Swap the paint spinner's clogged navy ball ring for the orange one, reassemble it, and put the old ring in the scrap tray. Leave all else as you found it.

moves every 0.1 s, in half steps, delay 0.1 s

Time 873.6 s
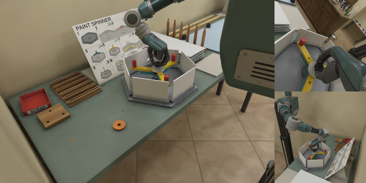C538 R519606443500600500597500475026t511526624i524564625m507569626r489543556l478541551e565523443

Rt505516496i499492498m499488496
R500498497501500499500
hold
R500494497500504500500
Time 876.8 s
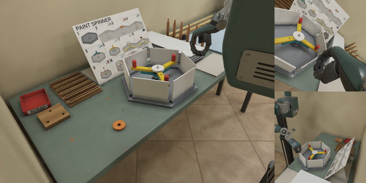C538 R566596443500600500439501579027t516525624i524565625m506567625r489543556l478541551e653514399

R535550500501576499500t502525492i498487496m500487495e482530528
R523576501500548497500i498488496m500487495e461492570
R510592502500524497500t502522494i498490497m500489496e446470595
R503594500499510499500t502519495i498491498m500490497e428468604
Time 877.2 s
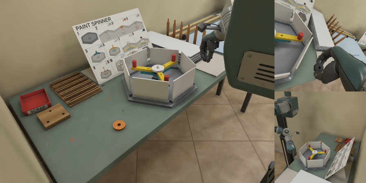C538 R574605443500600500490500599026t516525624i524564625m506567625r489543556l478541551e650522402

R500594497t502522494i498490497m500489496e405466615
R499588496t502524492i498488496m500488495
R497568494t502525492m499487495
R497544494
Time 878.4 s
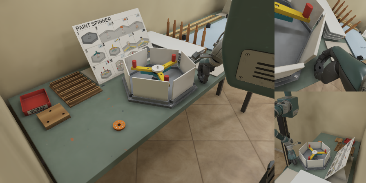C538 R574631443500600500494500600027t515525624i524565625m506568625r489543556l478541551e622517432

R500504497
R500506497
R500498497t501521494i498489497m500489496
hold
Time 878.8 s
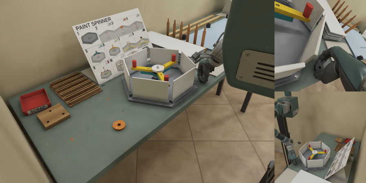C538 R574632443500600501494499600026t515525624i524565625m506568625r489543556l478541551e621517432

R499500499
hold
hold
hold
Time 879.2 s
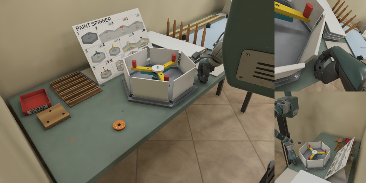C538 R574632443500600500494500600026t515525624i524564625m506568625r489543556l478541551e621517432

Rt502485500i500505500m500506500l501499504
Rt504478499m501506499
Rt506480500i499505500l502500504
Rt500489499i499506500m500507500l502500504
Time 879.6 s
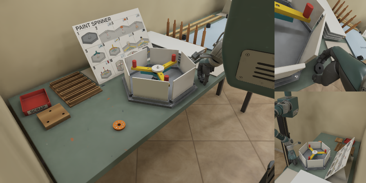C538 R574632443500600500494500600046t518510624i523568625m506572625r489543556l478540554e621517432

Rt497500500i499507500m498504501l501500504
Rt496504500i499506500l501500504
Rt498505500l501500504
Rt499503500i499501500l501500504
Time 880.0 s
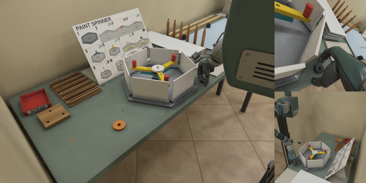C538 R574632443500600500494500600055t516507624i522576625m505577625r489543556l479540559e621517432

Rl501500504
Rl501500503
Rl501500503
Rl502499503
hold
Rl502499502
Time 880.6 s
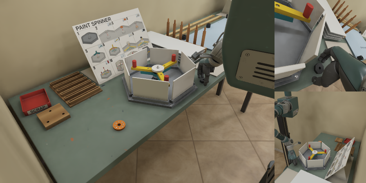C538 R574632443500600500494500600053t515509624i521576625m504577625r490543556l480539565e621517432

Rl502499502
Rl502499503
hold
Rl502500503
Rl502500503
hold
R500486497500498500500l502499504
R500464497500496500500
R500434497500490500500l502500504
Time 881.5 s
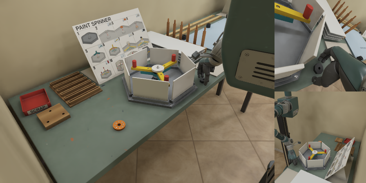C538 R574630443500600500493500600053t515509624i521576625m504577625r490543556l481536571e622517431

R502408496500482500500l502500504
R500390497501474501500l502500504
R499384499501470501500l502500504e563428424
R479396504501468501500l502500504e529424458
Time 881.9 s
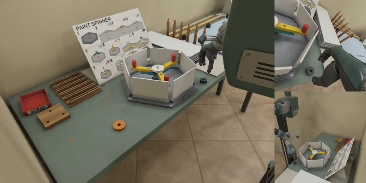C538 R574611443500600500480500598053t515509624i521576625m504577625r489543556l481536576e642512415

R443420507500466500500l502500504
R411450513500466500500l502501504
R392478514500468500500l502501504
R384496517500470500500l501501504
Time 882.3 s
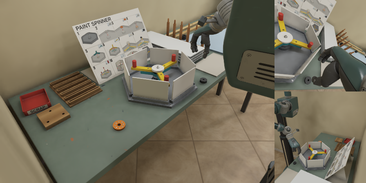C538 R562596445500600500457500590053t515509624i521576625m504577625r489543555l483536582e643502412

R382500515500470500500l501501504
R384500514501470501500l501501504
R385500512501472501500l501501504
R402514510501476501500l500501504
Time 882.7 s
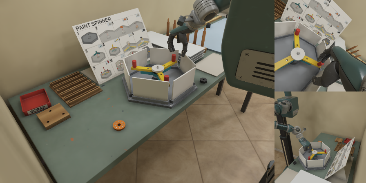C538 R538596448500600500439500579053t515509624i521576625m504577625r489543555l483537587e630510426

R429538507500482500500l500501503
R462552503500490500500
R487552498l501501501
R500536497
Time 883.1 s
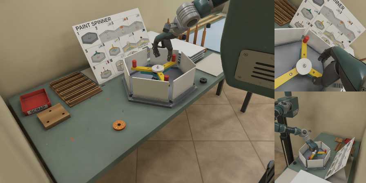C538 R524604450501600500430501572053t515509624i521576625m504577625r489543555l483537591e616517435

R503518497
hold
hold
hold
R500516492
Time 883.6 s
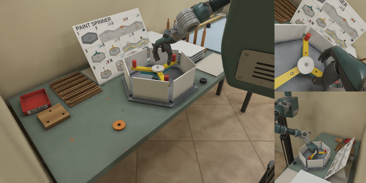C538 R525608450500600500430500572053t515509624i521576625m504577625r489543555l483537591e614519435

R500532489
R500544489
R500542494
R500534497
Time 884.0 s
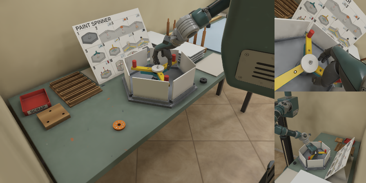C538 R525615449500600500430500572053t515509624i521576625m504577625r489543555l483537591e612521436

R500522497
hold
R500502497
Re499496501
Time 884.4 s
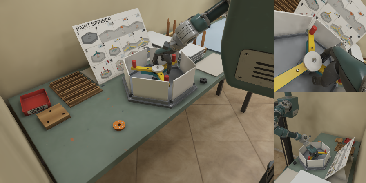C538 R525619449500600500430500572053t515509624i521576625m504577625r489543555l483537591e610524437

hold
R500498497
Rt500512500i500492500m500493500l498506506
Rt498520501i501493501m499493502l497506507
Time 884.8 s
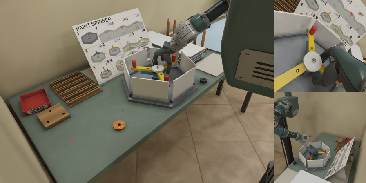C538 R524619449500600500430500572052t515509624i521576625m504577625r489543555l483538591e610523437

Rt498519501i501493501m499491500l499506506
Rt500519500i500493501m500489499l501505504
Rt502522497i500491499m500488497l502505504
Rt504526494i499489498m500489497
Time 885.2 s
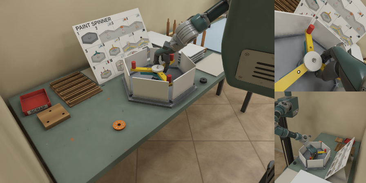C538 R525619449500600500430500572023t513529626i522566627m504567626r489543555l479545600e610523437

Rt505529491i499488497m500488496l503505503
Rt505529491i499487497l503506503
Rm501487496l503507504
Rt506529491l503508504
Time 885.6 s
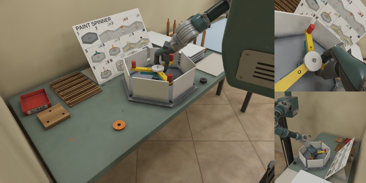C538 R525619449500600500430500572021t513531626i522565627m503567627r489543555l478547602e610523437

Rl502508504
hold
hold
R500496497
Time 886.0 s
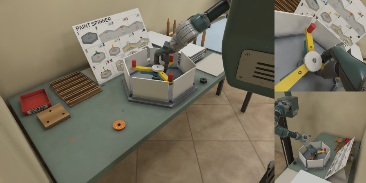C538 R525618449501600501430500572021t513531627i522565627m503567628r489543555l478550604e610523437

R502492496501502501500
R503490494
R503486494501500501500
R503484494501500501500
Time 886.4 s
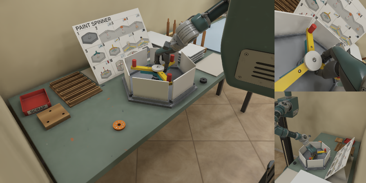C538 R525618448501600501431499572021t514531627i522566627m503567628r489543555l479551605e610523437

R503484494503500500500
hold
R499492496
R499494496
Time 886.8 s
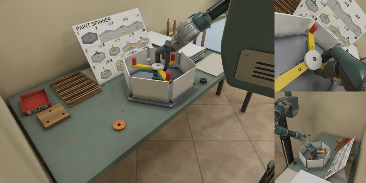C538 R526616448501600503431498572021t515532627i522567627m503567628r489543555l479551605e611522436

hold
hold
R500492497501500501500
R499486496504500499500
R499484496
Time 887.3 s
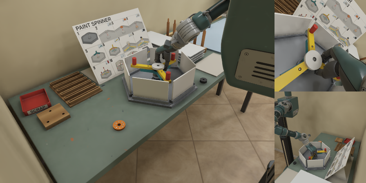C538 R526615448501600503431498572021t515532627i522567627m503567628r489543555l479551605e611522436

R499486496503500497500
R500486497
R500484497
R502484496
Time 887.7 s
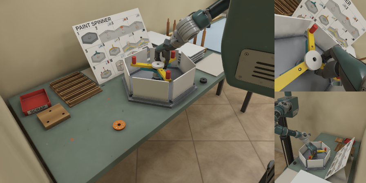C538 R525613448503600506430498572021t515532627i522567627m503567628r489543555l479552605e611522436

R502486496
R500486497
R500484497
R500484497
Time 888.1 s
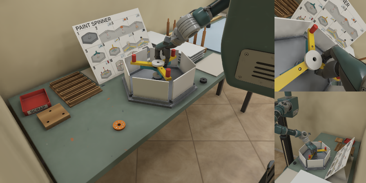C538 R526611448503600506431498572021t515532627i522567627m503568628r489543555l479552605e613521436

R500486497
R500486497
R500486497
hold
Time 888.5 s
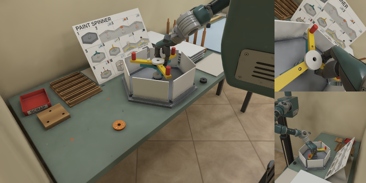C538 R525608448503600506431498572021t515532627i522567627m503568628r489543555l479552605e613520436

R502494496
hold
hold
R499488496503500500500
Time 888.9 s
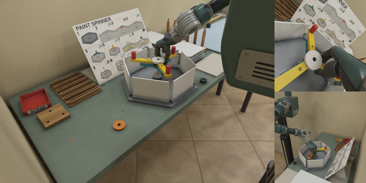C538 R526607448503600506431498572021t515532627i522567627m503568628r489543555l479552605e614520436

R500476494506500497500
R500464494506500497500
R496456493
R479450481501496501500
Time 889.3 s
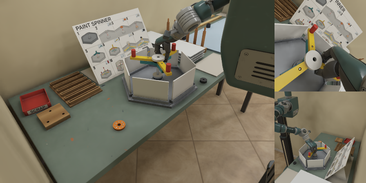C538 R526603448505599509431497572021t515532627i522567627m503568628r489543555l479552605e614519435

R461452462500492500500
R441468443500488500500
R428486433499486501500e434518524
R424498426499484501500
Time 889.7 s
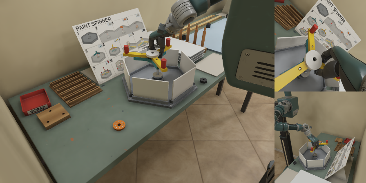C538 R517595440504599510426496568021t515532627i522567627m503568628r489543555l479552605e611520437

R424496429499484501500
R426496427499484501500
R426496427500484500500
R426498427500484500500e408522507
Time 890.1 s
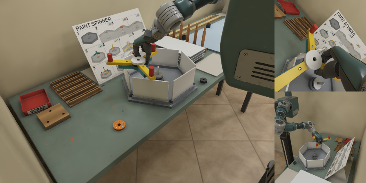C538 R500595426503600510419497559021t515532627i522567627m503568628r489543555l479552605e594525442

R424498426499484501500e407516503
R424496429499484501500
R426496427499484501500
R424494429500484503500
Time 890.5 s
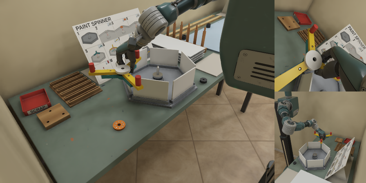C538 R485596411502600510413497549021t515532627i522567627m503568628r489543555l479552605e574530442

R426496427500484503500e410514481
R426496427500484500500
R426496427500484500500
R424496429499484501500
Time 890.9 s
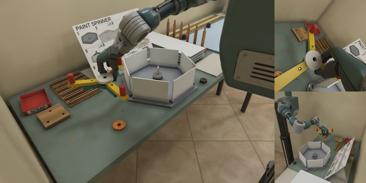C538 R469596397501599510408497539021t515532627i522567627m503568628r489543555l479552605e554533438

R428500430500486503500e422508464
R437516439500488503500
R450536451499490501500
R474562472499494501500
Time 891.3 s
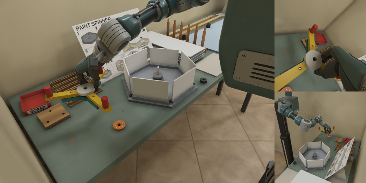C538 R454598384499599511405496530021t515532627i522567627m503568628r489543555l479552605e538536430

R492574488
R503582497e500538483
R503582497
R500580497500500500500
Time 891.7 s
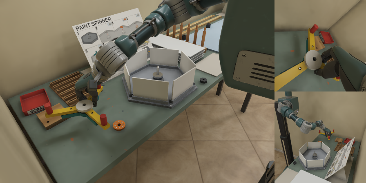C538 R452614381499599510404496528021t516532627i522567627m503567628r489543555l479552605e535544425

R502578496
R502560496
R503544497
R501526499
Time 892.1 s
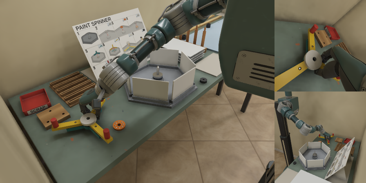C538 R452629381499599511404496528021t516532627i522567627m503568628r489543555l479552605e535552421

R501516499e496504496
R500504497
hold
R500498497
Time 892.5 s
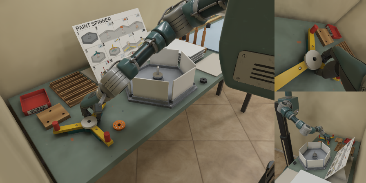C538 R452632381499599511404496528021t516532627i522567627m503567628r489543555l479552605e535554420

hold
hold
R500502497
R500504497
R500496497
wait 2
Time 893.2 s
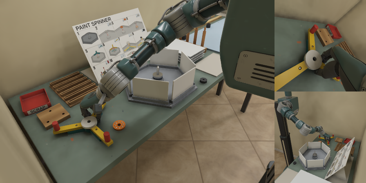C538 R452632381499599511404496528021t516532627i522567628m503567628r489543555l479552605e535554420

hold
R503498497
hold
hold
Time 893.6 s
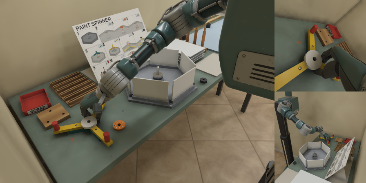C538 R452632381499599511404496528020t516532627i522567628m503567628r489543555l479552605e535554420

hold
hold
R500500497
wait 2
R500502497500502500500t500506499i499493499m500493498l500499499
R501502499500504500500t500499500i500499500m500499500l500499500
R501502499500506500500i500501500m500501500l501500500
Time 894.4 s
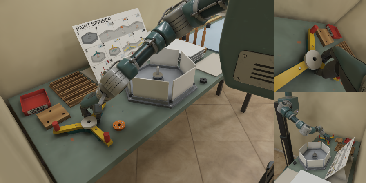C538 R452632381499599511404496528021t515531627i522567628m503567628r489543555l478552605e535554419

R503498497t500499500i500502500m500502500l500501500
R503480497499502501500t500499499i500502499m500502499
R501454499t501498499i500502499m500502499l500499499
R500420500499504501500t500493498i500504498m501505498r500499502l501486481e499464523
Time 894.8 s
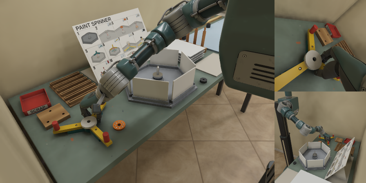C538 R452631381500599510405497531026t515529627i522570628m503570628r489543555l478552605e535554420

R501398499500508500500t500490499i501507499m502509498r501497506l501485469e492452524
R501386499500512500500t500487499i501510499m502512498r501498508l500491468e492448524
R504390502497512500500t500486499i501513499m502514499l500499479e497452523
R524404519497512500500t500489499r500500504l500502488e518456530
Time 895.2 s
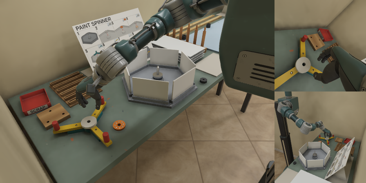C538 R452612382499600509407496536044t515520625i523577626m505579626r490541561l478536574e535546424

R547426541497514500500i500504500m501504500e544464541
R568458560497516500500m500499500r500500502l501500498e571476546
R580486570497514500500i500499500m500497500l501500498e589484545
R583498573497514500500e599486541
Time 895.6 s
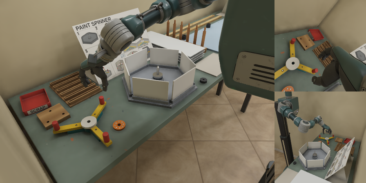C538 R460596389499600507411496545063t515509624i523586625m506588625r490541565l478538563e543538432

R584500572497514500500e602482535
R584500572500514500500l500501499e605478530
R586500573500514500500e608476521
R584500574499514499500l500501499e611474516
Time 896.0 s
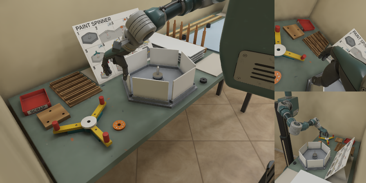C538 R478596405499600505416496554062t515509624i523585625m506586625r490541566l479538561e564535440

R584500574497514500500e612470507
R583500573497514500500e610468500
R584500574499514501500e608464492
R584500574499514499500
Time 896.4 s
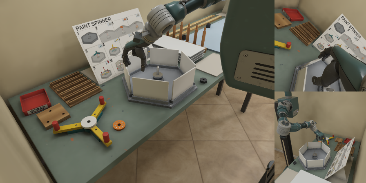C538 R496596421499600504422497562062t515509624i523585625m506586625r490541566l478539560e587529442

R583502573499514499500
R577514567497514500500
R569530561499512501500
R546558539497508500500
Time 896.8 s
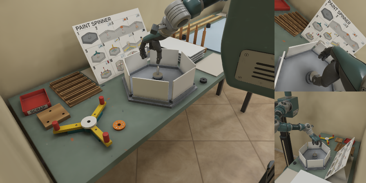C538 R513597436500600502428499569062t515509624i523585625m506586625r490541566l478539560e606522438

R521580516
R504590502
R500582497500500500500
R500560497
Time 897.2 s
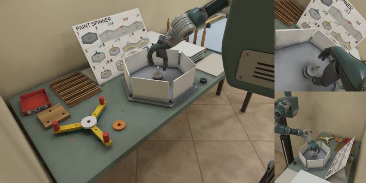C538 R519612442500600500430500572062t515509624i523585625m506586625r490541566l478539560e608525437

R502538496
R500518497
Re494498503
hold
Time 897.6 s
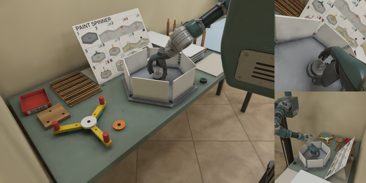C538 R519622442500600500430500572062t515509624i523585625m506586625r490541566l478539560e605529438

hold
hold
Rt500503500i500497500m500497500
Rt500506500i500495500m500495500
Ri500495500m500495500
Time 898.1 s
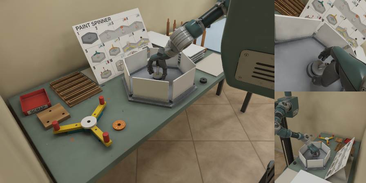C538 R519622442500600500430500572059t515510624i523583625m506584625r490541566l478539560e604528438

Rt500505500i500495500m500495500
Rt500504500i500495500m500495500
Rt500504500i500495500m500495500
Rt500504500i500495500m500495500
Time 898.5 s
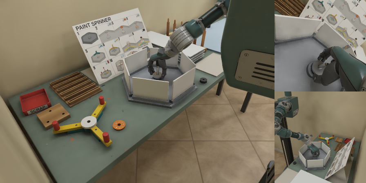C538 R519622442500600500430500572046t515516624i523577625m506577625r490541566l478539560e604528438

Rt500499500i500495500m500495500
Ri500496500m501500500
Rt500508499i500498500m500497499l501500499
Rt501519497i500496499m500494498r500500497l501500497
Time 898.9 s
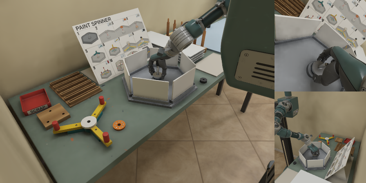C538 R519622442500600500430500572043t515515624i523572625m506574626r490541566l478539560e604528438

Rt502525495i499492498m500489497
Ri499490498r500500497l501500497
Rt501523495i499488498m500487496r500500497l501500497
hold
